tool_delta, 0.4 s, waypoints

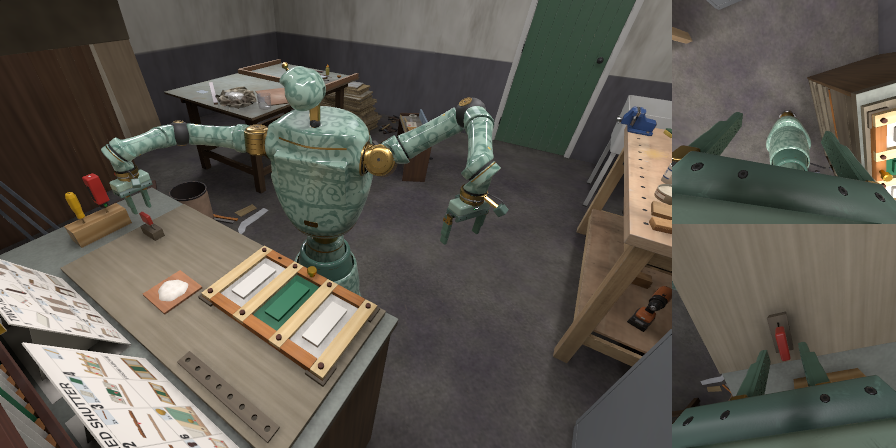R -681 677 976, 0 100 0, -56 0 -83, 41. L 374 609 759, 0 100 0, -91 0 -42, 110. Base. Camera 827, 1 61 80, 100 -1 0

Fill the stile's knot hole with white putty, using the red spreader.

R499495513 L500500500 B500500500
